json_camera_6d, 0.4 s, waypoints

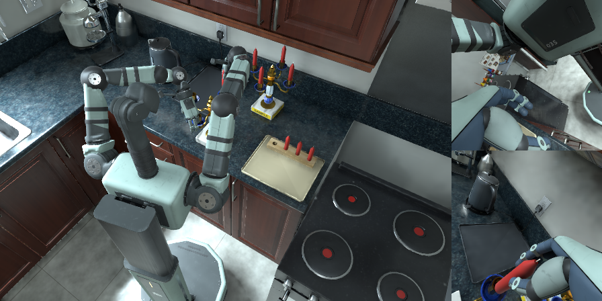R -4 -330 1376, -25 59 77, 6 -78 62, 13, tips 13 24 104, 20 50 105, 5 51 106, -8 36 47. L -143 -103 1281, 2 62 78, -47 -69 56, 44, tips 13 -11 105, 20 -68 105, 5 -67 105, -8 -34 55. Base. Camera 1212, -1 -62 -78
{"right": {"position": [-0.004, -0.330, 1.376], "rotation": [-0.968, -0.196, -0.157, 0.057, -0.780, 0.623], "gripper": 0.013, "thumb": [0.013, 0.024, 0.104], "index": [0.020, 0.050, 0.105], "middle": [0.005, 0.051, 0.106], "ring": [-0.008, 0.036, 0.047]}, "left": {"position": [-0.143, -0.103, 1.281], "rotation": [-0.883, 0.380, -0.277, -0.470, -0.686, 0.556], "gripper": 0.044, "thumb": [0.013, -0.011, 0.105], "index": [0.020, -0.068, 0.105], "middle": [0.005, -0.067, 0.105], "ring": [-0.008, -0.034, 0.055]}, "base": [0.000, 0.000, 0.000]}

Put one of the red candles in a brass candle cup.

{"right": {"position": [-0.006, -0.329, 1.379], "rotation": [-0.971, -0.185, -0.148, 0.057, -0.787, 0.614], "gripper": 0.000, "thumb": [0.014, 0.035, 0.102], "index": [0.019, 0.046, 0.104], "middle": [0.005, 0.045, 0.103], "ring": [-0.008, 0.035, 0.048]}, "left": {"position": [-0.144, -0.103, 1.281], "rotation": [-0.887, 0.373, -0.272, -0.462, -0.690, 0.558], "gripper": 0.045, "thumb": [0.012, -0.010, 0.105], "index": [0.019, -0.068, 0.105], "middle": [0.005, -0.068, 0.105], "ring": [-0.008, -0.034, 0.055]}, "base": [0.000, 0.000, 0.000]}
